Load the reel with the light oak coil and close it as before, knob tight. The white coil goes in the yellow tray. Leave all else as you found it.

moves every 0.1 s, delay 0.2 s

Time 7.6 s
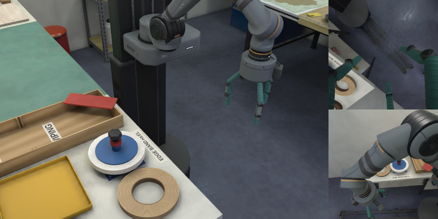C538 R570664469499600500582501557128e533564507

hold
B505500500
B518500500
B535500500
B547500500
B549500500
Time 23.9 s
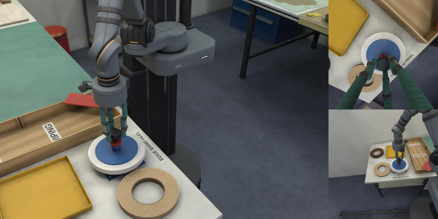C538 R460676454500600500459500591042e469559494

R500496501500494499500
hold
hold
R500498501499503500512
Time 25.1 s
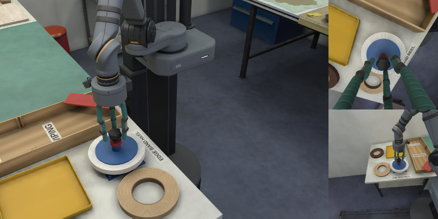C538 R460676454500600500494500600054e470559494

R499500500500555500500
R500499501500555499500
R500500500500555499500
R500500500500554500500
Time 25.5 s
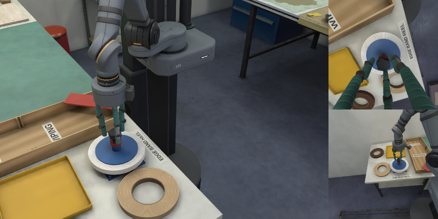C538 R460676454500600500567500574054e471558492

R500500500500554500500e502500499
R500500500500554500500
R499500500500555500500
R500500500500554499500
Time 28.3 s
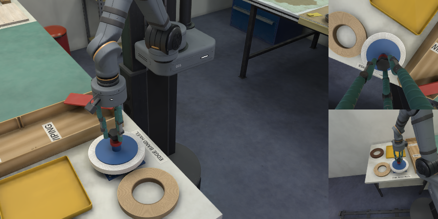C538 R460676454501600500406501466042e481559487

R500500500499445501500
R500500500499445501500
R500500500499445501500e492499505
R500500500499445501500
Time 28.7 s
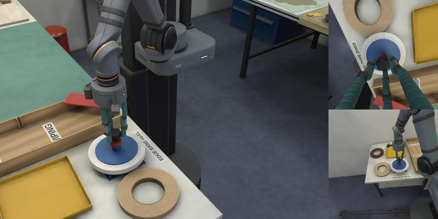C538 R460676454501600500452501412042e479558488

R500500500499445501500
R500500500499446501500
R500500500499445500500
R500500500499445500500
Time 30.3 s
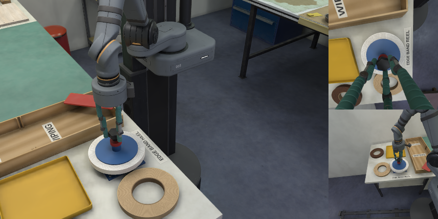C538 R460676454499600501527500596042e471559493

R500497500499447500500
R500496500500456500500
R500496500500468500500
R500496500499483500500
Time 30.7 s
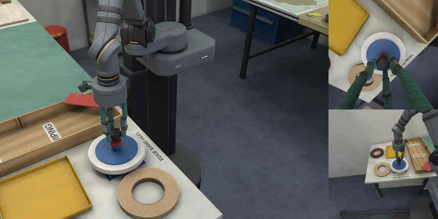C538 R460676454500600500451500587042e469559494

hold
hold
R500498500500502500513
R500499500500505500500
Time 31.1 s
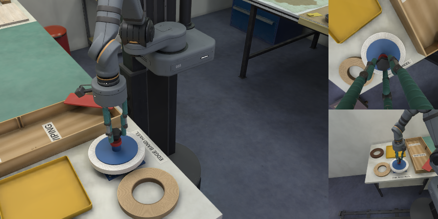C538 R460676454500600500433500575042e469559494

R500500500499514500500
R501501501500525499500
R500501501500538499500
R500500500500548500500
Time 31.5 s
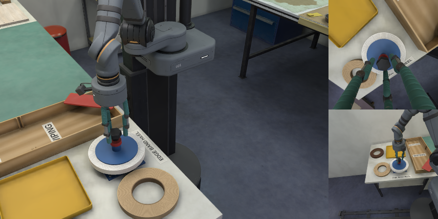C538 R460676454500600500441500581053e469559494

R500500501501553500500
R500500501501554500500
R500501500500555500500e501500499
R500500500500554500500
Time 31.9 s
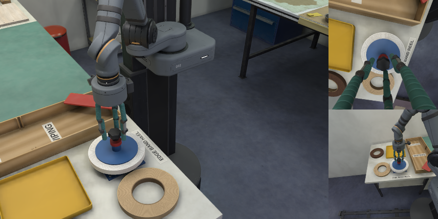C538 R460676454500600500513500599055e470559493

R500500500500554499500
R501500500500554499500
R500500500500555500500
R500500500500554500500
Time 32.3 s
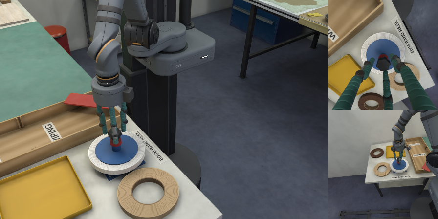C538 R460676454500600500581500559055e471558493

R500500500500554500500
R500500500500554500500
R500500500500554500500
R500500500500554499500
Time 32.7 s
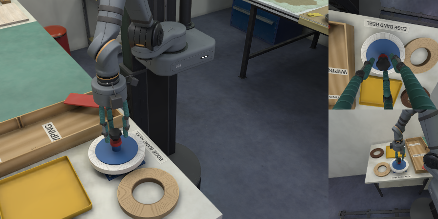C538 R460676454500600500598500483055e473558491

R500500500500554499500
R499500500500555500500
R500500500501555500500
R500500500501555500500
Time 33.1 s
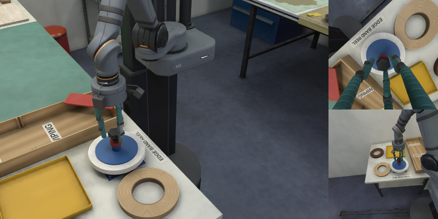C538 R460676454501600500564499423055e475558490

R500500500500554500500
R500500500500554500500
R500500500500554500500e503500499
R500500500500554500500
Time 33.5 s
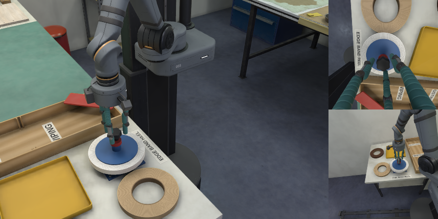C538 R460676454501600500488500401055e478558489

R499500500500554500500
R500500500500554500500
R501500500501554500500
R500500500501552500474
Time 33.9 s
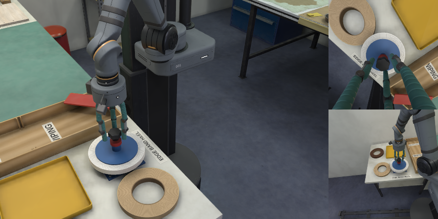C538 R460676454500600499414500449055e480558489

R499500500500544500500
R500500500500531500500
R500499500500519500500
hold
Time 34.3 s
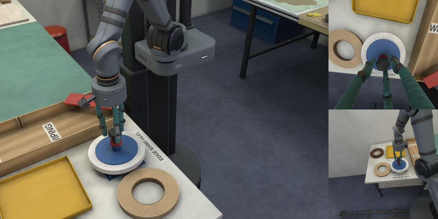C538 R460676454500600500401500516045e482559488

R500500500500492500500
R500500500500477500500
R500499500500461500500
R500499500500450501500
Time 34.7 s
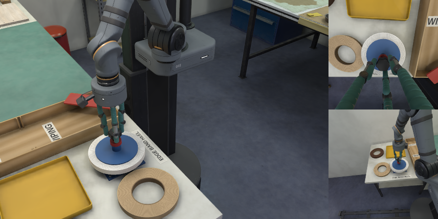C538 R460676454500600500402500522042e483559488

R500499500500446501500
R500500500500445501500e492498503
R500500500500445500500
R500500500500445499500
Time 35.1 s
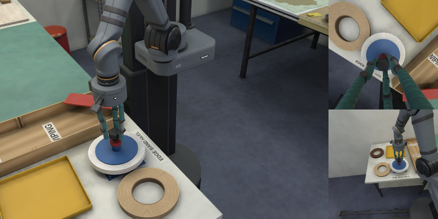C538 R460676454500600500415500448042e481558488

R500500500500445499500
R500500501500445500500
R500500501500445500500
R500500500500445500500
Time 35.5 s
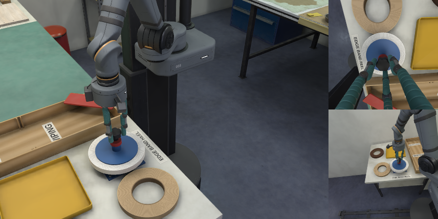C538 R460676454500600500480500402042e478558489

R500499500500445500500
R500499500500445500500
R500500500500445500500
R500500500500445500500
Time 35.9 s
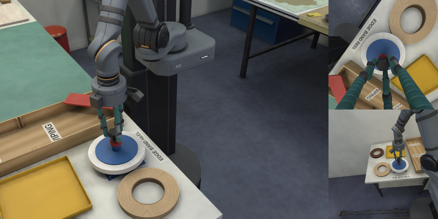C538 R460676454500600500558500419042e476558490

R500500500500445500500
R500500500500445500500
R500500500500445500500
R500500500500445500500
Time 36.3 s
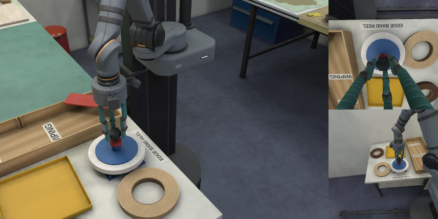C538 R460676454500600500599500487042e474558491

R500499500500445500500
R500499500500445500500
R500499500500445500500
R500499500499444500500
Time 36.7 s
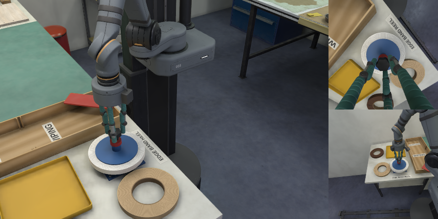C538 R460676454500600500578500563042e472558492

R500499500499445500500
R500499500500445500500
R500499500500445500500
R500499500500447500500
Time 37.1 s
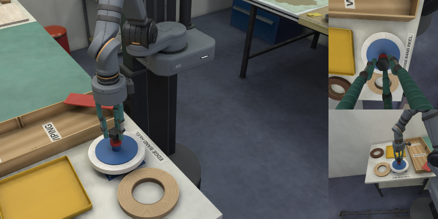C538 R460675454500600500507500600042e471558494

R500498500500456501500
R500499500500468501500
R501499500500483500500
R500500500
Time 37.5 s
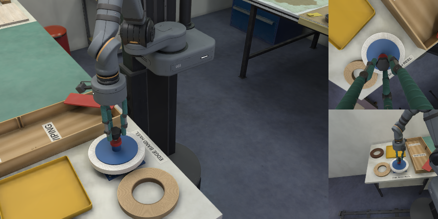C538 R460675454500600500441500580042e469559495

hold
hold
R500492500
R499484501
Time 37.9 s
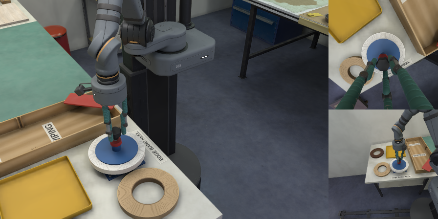C538 R460675454500600500433500574042e469559495

R494482507500504500500
R487484515500508500500
R477489524500513500500
R469494532500518499500
